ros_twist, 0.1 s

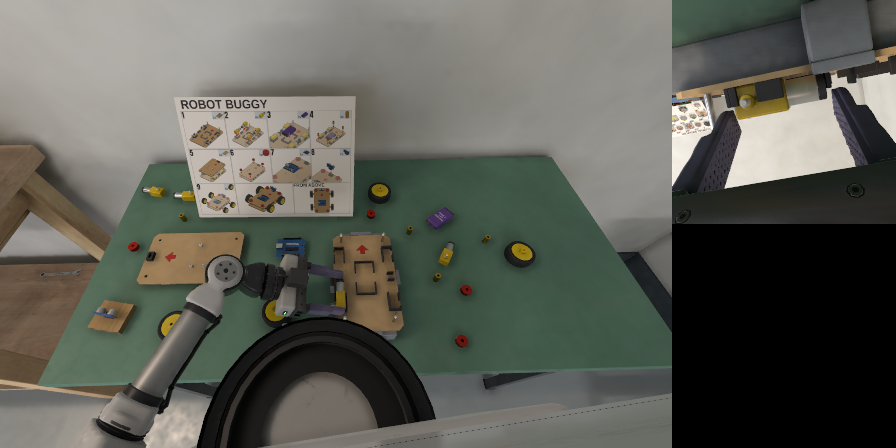R 474 -42 66, -10 -92 -38, 99 -10 -1, 69. Base. Head -7 54. Camera 242 -9 634, 58 -7 -81, -13 -99 0

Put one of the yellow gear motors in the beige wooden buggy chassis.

twist: {linear: {x: 0.009, y: 0.027, z: 0.108}, angular: {x: 0.00, y: 0.00, z: 0.00}}
gripper: {position: 0.069}
cmd_vel: {linear: {x: 0.000, y: 0.000}, angular: {z: 0.00}}
head: {pan: 0.00, tilt: 0.00}
